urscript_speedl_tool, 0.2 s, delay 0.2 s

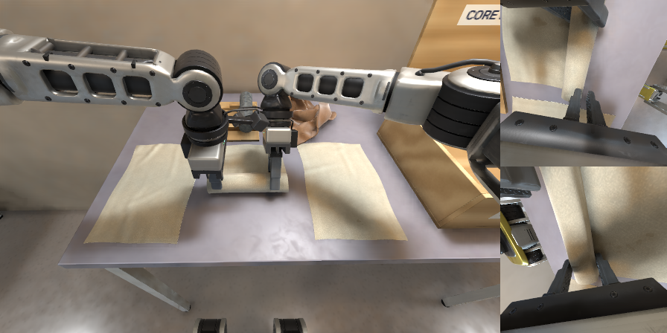R 53 371 285, 0 84 -54, 1 54 84, 43. L -68 338 260, 0 100 0, -1 0 -100, 12. Base. Head 0 49. Camera 400, 0 75 66, 100 0 0

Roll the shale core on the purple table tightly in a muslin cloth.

speedl(in_tool([0.000, 0.000, 0.000, 0.00, 0.00, 0.00]), a=5) # right
rq_move(166) # right
speedl(in_tool([0.000, 0.001, 0.016, 0.00, 0.00, 0.00]), a=5) # left
rq_move(227) # left
set_base([0.000, 0.000, 0.00])
set_head([0.00, 0.00])
